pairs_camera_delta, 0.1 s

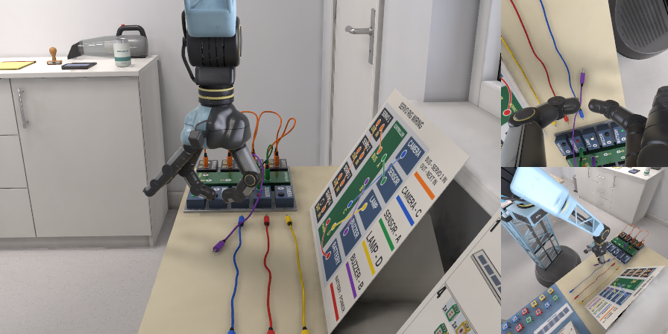R -57 57 963, 0 94 34, -94 -11 33, 12, tips 0 -19 158, 30 124 158, 0 17 160, -30 125 157. Base. Camera 463, -2 -94 -33

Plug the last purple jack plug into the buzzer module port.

position x=-1 y=+37 z=+1 rotation rx=+0.2 ry=+1.2 rz=+0.6 grip=-1 thumb thumb_x=+0 thumb_y=+0 thumb_z=+0 index index_x=+0 index_y=+2 index_z=-2 middle middle_x=+0 middle_y=+0 middle_z=+0 | base forward=+0 left=+0 turn_left=+0.0
